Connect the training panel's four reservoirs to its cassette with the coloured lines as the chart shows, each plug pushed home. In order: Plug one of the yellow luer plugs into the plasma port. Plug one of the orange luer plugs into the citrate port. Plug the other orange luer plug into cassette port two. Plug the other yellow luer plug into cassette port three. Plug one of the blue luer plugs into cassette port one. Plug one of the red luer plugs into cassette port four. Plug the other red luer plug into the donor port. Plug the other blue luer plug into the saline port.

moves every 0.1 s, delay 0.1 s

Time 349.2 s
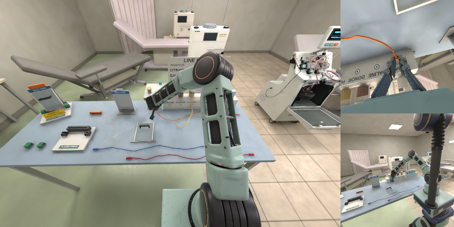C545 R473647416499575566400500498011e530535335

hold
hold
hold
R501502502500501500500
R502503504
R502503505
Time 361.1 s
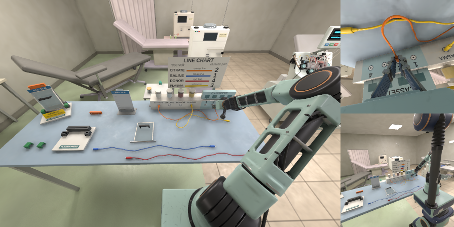C545 R586648419499574568400500498011e589535309

hold
R500501503
R499502505499499500500
R499502506
R501502506
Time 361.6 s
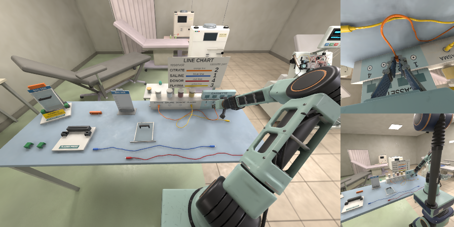C545 R586648421498574567400500497011e587535311

R501502506
R500502505501500500500
R499500506
R499498507502500500500
R499498509
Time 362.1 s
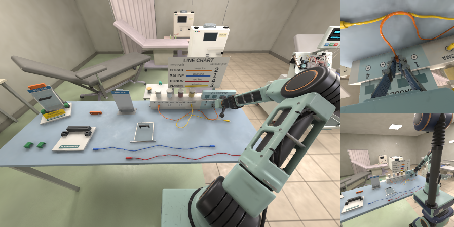C545 R586649424498574568400500497011e587537313

R499497511502500500500
R499497514
R499496516503500499500
R498496518504499499500
R498496520
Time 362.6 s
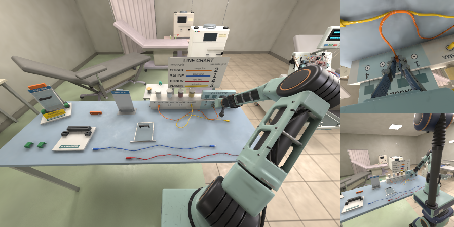C545 R586649426498574567400500497011e585537315

R498495520
R498497517
R498498512504500499500
R499499506502500500500
R499500502501500500500
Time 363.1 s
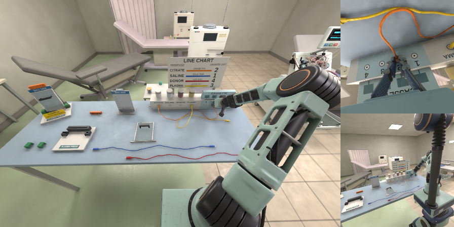C545 R586649426498574568400500497011e585537314

R500501498500500500500
R500501497
hold
hold
R500500500500500500500
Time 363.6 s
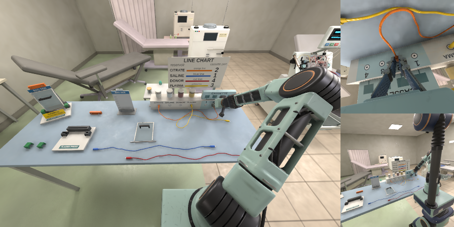C545 R586649425498573568400500497011e586537313

hold
hold
hold
R500499499500500500519
hold
hold
